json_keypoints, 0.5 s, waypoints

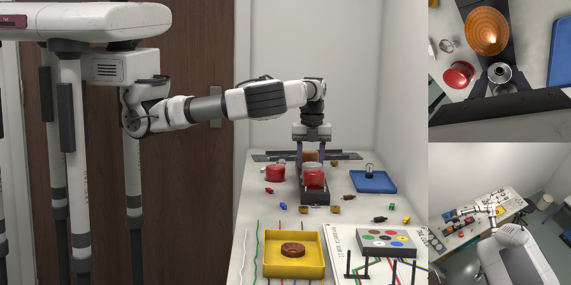R 637 276 912, 1 -1 -100, 97 23 0, 50. Base. Camera 906 -1405 1389, -31 92 -24, 95 32 0
{"arm": {"points": [636.3, 276.7, 1031.6, 602.8, 267.7, 911.5, 671.1, 283.8, 911.7]}, "base": [0.0, 0.0, 0.000]}

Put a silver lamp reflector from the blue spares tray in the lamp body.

{"arm": {"points": [635.9, 277.5, 1022.2, 605.2, 268.4, 902.0, 668.8, 283.4, 902.5]}}
